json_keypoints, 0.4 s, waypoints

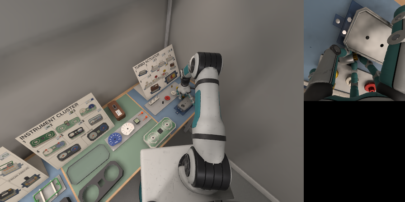R 644 -142 870, -5 -11 -99, -20 97 -10, 31, tips 0 -23 147, 113 -37 129, 14 19 147, -14 19 147, -112 -37 129. Camera 15 180 1763, 56 -5 -83, -9 -100 0
{"arm": {"points": [650.1, -128.2, 989.0, 648.7, -166.4, 872.4, 638.6, -117.0, 867.4], "thumb": [0.0, -23.4, 146.6], "index": [112.7, -36.8, 128.9], "middle": [13.6, 18.7, 147.2], "ring": [-13.7, 19.0, 147.1], "little": [-112.4, -36.8, 129.2]}}

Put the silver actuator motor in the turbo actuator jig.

{"arm": {"points": [650.3, -127.8, 988.0, 646.6, -155.6, 870.4, 640.7, -127.0, 867.5], "thumb": [0.0, -13.9, 142.8], "index": [107.7, -34.8, 132.9], "middle": [8.0, 10.3, 142.9], "ring": [-8.4, 10.7, 143.3], "little": [-108.4, -34.8, 133.2]}}
